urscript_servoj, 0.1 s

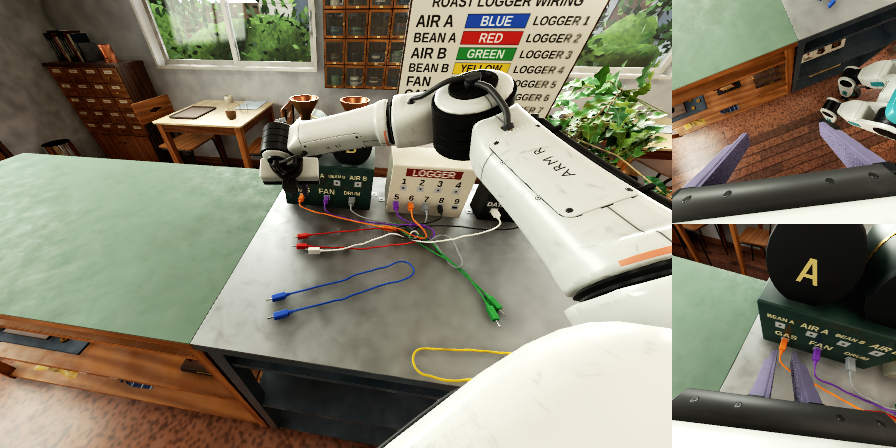R joints 105 22 -118 71 -109 65 85, 703 -229 934, 55 -29 -79, -46 -89 0, 25. L joints 94 97 -68 121 -70 98 -22, 327 392 1021, 16 -20 -97, -77 -64 0, 128. Torso joints 323. Base. Head -29 40. Camera 144 -41 1302, 67 -37 -64, -49 -87 0
servoj([1.8305, 0.3804, -2.0650, 1.2454, -1.8992, 1.1420, 1.4878]) # right
rq_move(206) # right
servoj([1.6376, 1.6959, -1.1893, 2.1170, -1.2258, 1.7128, -0.3839]) # left
rq_move(0) # left
set_torso([0.323])
set_base([0.000, 0.000, 0.0000])
set_head([-0.5064, 0.6998])

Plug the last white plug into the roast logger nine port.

servoj([1.8986, 0.4971, -2.0800, 1.4267, -1.9022, 1.0746, 1.4013]) # right
rq_move(194) # right
servoj([1.6379, 1.6950, -1.1885, 2.1183, -1.2266, 1.7136, -0.3817]) # left
set_base([0.000, 0.000, 0.0001])
